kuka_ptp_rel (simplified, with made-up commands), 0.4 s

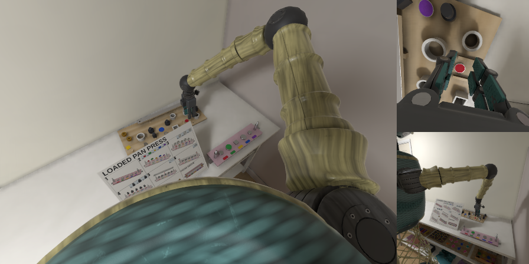R joints 102 29 39 88 -74 -46 -55, 797 -216 69, 0 0 -100, -98 -21 0, 34. Torso joints 828. Base. Head -20 54. Camera 119 -26 846, 55 -20 -81, -34 -94 0

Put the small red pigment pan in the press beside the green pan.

PTP_REL {A1 -0.93, A2 -0.42, A3 -0.30, A4 -0.74, A5 -0.09, A6 0.76, A7 -0.09}
